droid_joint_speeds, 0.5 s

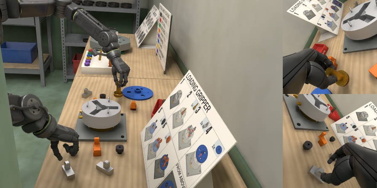R joints 86 79 -119 131 34 -37 47, 407 -250 927, 5 -4 -100, 87 49 2, 15, tips 13 20 104, 13 59 105, 5 36 62, -9 34 55, -18 33 50. L joints 92 53 -113 93 100 -32 -17, 557 205 956, 0 1 -100, -65 76 1, 11, tips 13 -28 104, 20 -52 105, 4 -51 105, -8 -34 48, -18 -34 44. Torso joints 789. Base. Camera 538 -916 1447, 10 90 -43, 99 -7 7

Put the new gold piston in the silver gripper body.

[0.07, -0.01, -0.09, 0.00, -0.03, 0.01, 0.03, 0.82, 0.000, 0.000, 0.000, 0.000, 0.000, 0.000, 0.000, 0.000, 0.000, 0.000, 0.000, 0.000, 0.000, 0.000, 0.000, 0.00, 0.00, -0.01, 0.00, 0.00, 0.01, 0.01, 1.00, 0.000, 0.000, 0.000, 0.000, 0.000, 0.000, 0.000, 0.000, 0.000, 0.000, 0.000, 0.000, 0.000, 0.000, 0.000, 0.003, 0.000, 0.000, 0.000]
